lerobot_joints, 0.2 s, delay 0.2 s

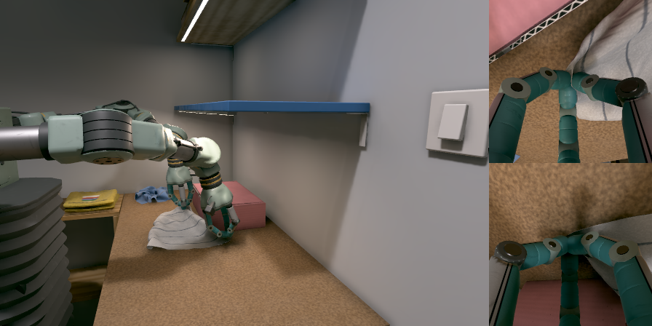R joints 96 4 -113 57 -105 74 82, 673 -20 38, 27 3 -96, -64 75 -16, 0, tips 0 -8 144, 6 0 141, -9 4 143. L joints 103 35 -115 93 -114 86 -53, 561 224 51, 11 9 -99, 9 -99 -8, 0, tips 0 10 144, 8 -2 144, -2 -4 142. Torso joints 264. Base. Camera 529 -835 385, 23 96 -17, 97 -23 1
{"right_j1.pos": 95.7, "right_j2.pos": 4.3, "right_j3.pos": -113.0, "right_j4.pos": 57.2, "right_j5.pos": -105.4, "right_j6.pos": 74.0, "right_j7.pos": 81.6, "right_grip.pos": 0, "right_thumb_x.pos": 0.0, "right_thumb_y.pos": -8.5, "right_thumb_z.pos": 143.6, "right_index_x.pos": 6.0, "right_index_y.pos": -0.3, "right_index_z.pos": 141.3, "right_middle_x.pos": -9.0, "right_middle_y.pos": 3.9, "right_middle_z.pos": 143.1, "left_j1.pos": 102.8, "left_j2.pos": 34.9, "left_j3.pos": -114.8, "left_j4.pos": 93.2, "left_j5.pos": -113.9, "left_j6.pos": 86.5, "left_j7.pos": -53.3, "left_grip.pos": 0, "left_thumb_x.pos": 0.0, "left_thumb_y.pos": 9.6, "left_thumb_z.pos": 143.8, "left_index_x.pos": 8.4, "left_index_y.pos": -2.1, "left_index_z.pos": 143.6, "left_middle_x.pos": -1.5, "left_middle_y.pos": -4.2, "left_middle_z.pos": 141.5, "t1.pos": 264.4, "forward.pos": 0.0, "left.pos": 0.0, "turn_left.pos": 0.0}

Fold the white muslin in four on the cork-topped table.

{"right_j1.pos": 95.7, "right_j2.pos": 4.2, "right_j3.pos": -113.0, "right_j4.pos": 57.1, "right_j5.pos": -105.5, "right_j6.pos": 73.8, "right_j7.pos": 81.7, "right_grip.pos": 7, "right_thumb_x.pos": 0.0, "right_thumb_y.pos": 7.2, "right_thumb_z.pos": 134.3, "right_index_x.pos": -13.0, "right_index_y.pos": -8.0, "right_index_z.pos": 127.2, "right_middle_x.pos": 13.8, "right_middle_y.pos": -8.0, "right_middle_z.pos": 126.7, "left_j1.pos": 102.8, "left_j2.pos": 34.5, "left_j3.pos": -114.7, "left_j4.pos": 92.3, "left_j5.pos": -113.7, "left_j6.pos": 86.5, "left_j7.pos": -53.8, "left_grip.pos": 6, "left_thumb_x.pos": 0.0, "left_thumb_y.pos": -5.9, "left_thumb_z.pos": 134.8, "left_index_x.pos": -12.1, "left_index_y.pos": 7.4, "left_index_z.pos": 129.1, "left_middle_x.pos": 12.0, "left_middle_y.pos": 6.8, "left_middle_z.pos": 130.0, "t1.pos": 264.4, "forward.pos": -0.2, "left.pos": 0.1, "turn_left.pos": 0.0}
